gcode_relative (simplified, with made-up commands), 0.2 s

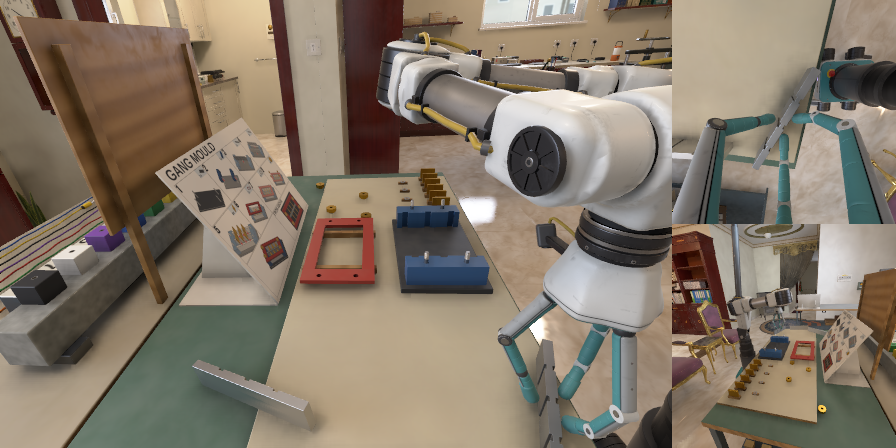R 354 24 51, 0 1 -100, -84 54 0, 30, tips 0 -22 199, 18 10 199, -18 11 199. Base. Camera 605 230 417, -8 -88 -47, -99 12 -6

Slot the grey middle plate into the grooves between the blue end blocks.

G91 G1 X-0.5 Y0.3 Z-0.7 A0.0 B0.0 C0.0 S29.9
